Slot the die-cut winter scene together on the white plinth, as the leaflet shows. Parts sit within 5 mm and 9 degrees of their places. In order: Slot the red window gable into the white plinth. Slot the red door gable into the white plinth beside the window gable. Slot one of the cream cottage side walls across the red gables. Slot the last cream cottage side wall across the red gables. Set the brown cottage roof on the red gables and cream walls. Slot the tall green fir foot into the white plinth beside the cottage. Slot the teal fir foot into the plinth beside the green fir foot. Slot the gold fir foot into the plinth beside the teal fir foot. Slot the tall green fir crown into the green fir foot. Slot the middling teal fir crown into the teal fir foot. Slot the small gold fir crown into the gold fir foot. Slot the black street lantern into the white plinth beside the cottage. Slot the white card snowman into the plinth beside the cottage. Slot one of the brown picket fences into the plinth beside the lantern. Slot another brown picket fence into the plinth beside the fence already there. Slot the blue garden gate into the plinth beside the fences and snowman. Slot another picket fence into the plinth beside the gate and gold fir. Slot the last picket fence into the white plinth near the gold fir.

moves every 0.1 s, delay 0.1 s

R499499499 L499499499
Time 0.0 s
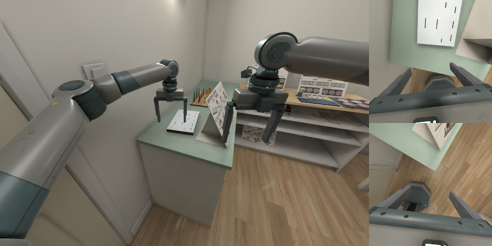C532 R551572335500600500600500499128e628517302 L482590398500600500600500499128e424535337 E500532

E490502
E466509
E433517
E401525
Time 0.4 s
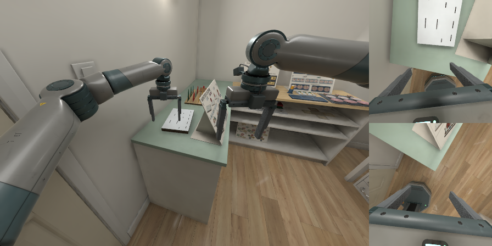C534 R538571340500600500599500511128e619517318 L462590395500600500599500511128e412534327 E493534

E380530
E374532
E385530
E411523
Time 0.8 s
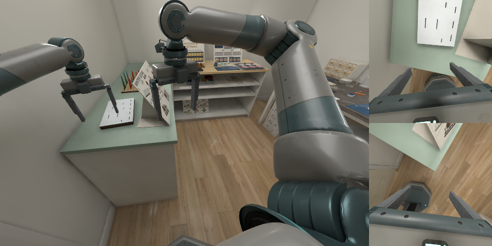C542 R478568346500600500581500559128e559514366 L385587356500600500581500559128e374532272 E464541

E446514
hold
hold
hold
